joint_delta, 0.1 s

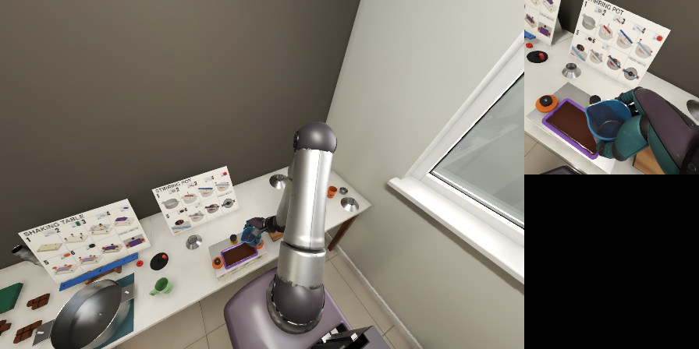R joints 37 50 10 134 -55 -34 22, 370 -9 202, -9 34 -94, 99 14 -5, 68, tips 15 10 125, 20 95 127, 4 91 126, -13 88 121, -28 91 108. Torso joints 901. Base. Camera 15 117 990, 63 -32 -71, -46 -89 0

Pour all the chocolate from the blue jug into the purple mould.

R643535530437186463756485t501531494i500494501m501483498r500501500 B500500500
